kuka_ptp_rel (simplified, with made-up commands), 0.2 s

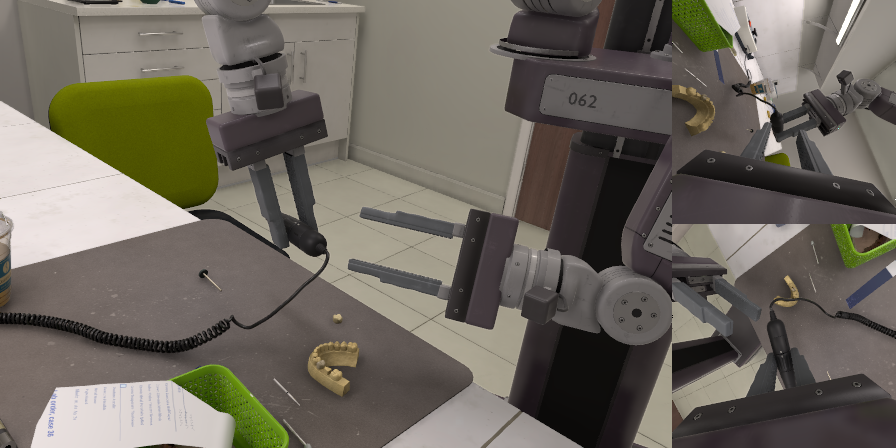R joints 30 62 68 9 63 -90, 446 -370 111, -13 23 -96, 81 -54 -24, 25. L joints -31 96 63 130 79 -100, 450 -280 124, 17 -98 5, -44 -3 90, 44. Torso joints 700. Camera 966 -87 393, -83 -37 -42, -44 90 7

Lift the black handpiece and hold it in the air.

R: PTP_REL {A1 -0.07, A2 1.00, A3 -4.03, A4 -1.33, A5 4.91, A6 -9.75}
R: GRIP(0.1)
L: PTP_REL {A1 -1.92, A2 0.48, A3 -3.23, A4 1.43, A5 -2.36, A6 1.62}
